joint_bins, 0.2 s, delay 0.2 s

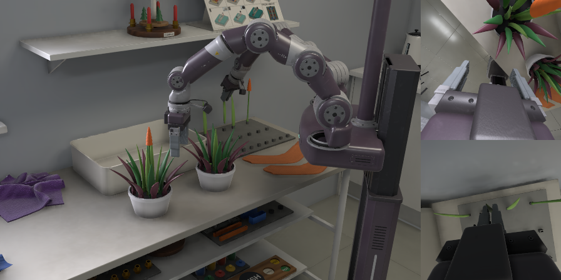R joints 43 71 -13 78 9 12 -12, 526 -616 180, 40 -33 -86, -64 -77 0, 9. L joints 6 32 18 78 0 52 -6, 523 236 284, 0 0 -100, 0 -100 0, 94. Torso joints 796. Base. Camera 143 1649 922, 18 -90 -39, -98 -20 2

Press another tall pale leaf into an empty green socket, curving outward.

122 102 136 165 130 111 129 0 128 128 128 128 128 128 128 255 128 128 128 128
